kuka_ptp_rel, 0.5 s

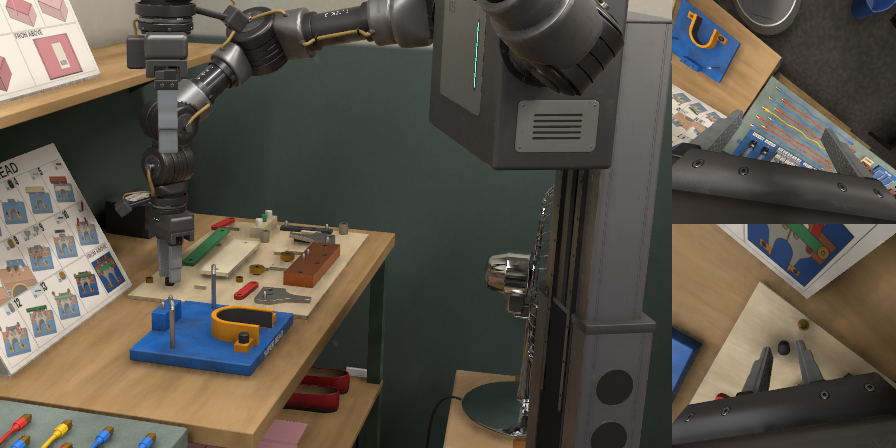R joints 79 32 -119 69 -54 3 -75, 568 -348 33, 0 0 -100, 43 -90 0, 33. L joints 128 25 -128 88 -72 35 147, 572 272 422, 0 0 -100, 0 100 0, 110. Torso joints 864. Base. Camera 580 1498 665, -17 -95 -28, -99 16 3

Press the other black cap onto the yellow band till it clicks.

R: PTP_REL {A1 -0.87, A2 -0.60, A3 -0.16, A4 -1.51, A5 0.61, A6 0.38, A7 -0.65}
R: GRIP(0.0)
L: PTP_REL {A1 -0.03, A2 -0.06, A3 -0.01, A4 -0.08, A5 0.00, A6 0.02, A7 -0.02}
